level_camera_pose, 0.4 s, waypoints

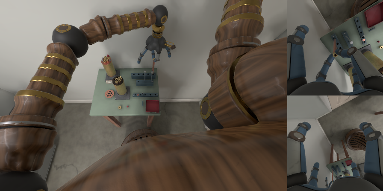R 665 401 282, 0 100 0, -93 0 -37, 195, tips 0 -110 179, 109 0 179, 0 109 179, -109 0 179. L 77 593 573, 0 100 -2, 25 -2 -97, 10, tips 0 14 178, 115 0 177, 0 -15 178, -116 0 177. Base. Camera 828, 0 91 42, 100 0 0
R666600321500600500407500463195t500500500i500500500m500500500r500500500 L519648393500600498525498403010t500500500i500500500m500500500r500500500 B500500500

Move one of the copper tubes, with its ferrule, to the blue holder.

L519649393500600498525498403000t500484490m499523485
